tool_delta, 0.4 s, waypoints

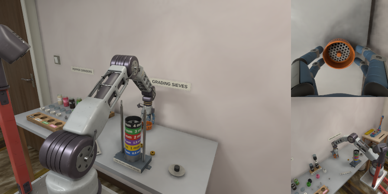R 27 568 1070, 0 100 0, 56 0 83, 82, tips 19 -49 146, 18 49 147, -18 49 147, -18 -49 147. Base. Camera 599, 1 32 95, 100 -3 0

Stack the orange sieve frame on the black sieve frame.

R500500503500500500499t499501500i500499500m500499500r500501500 B500500500
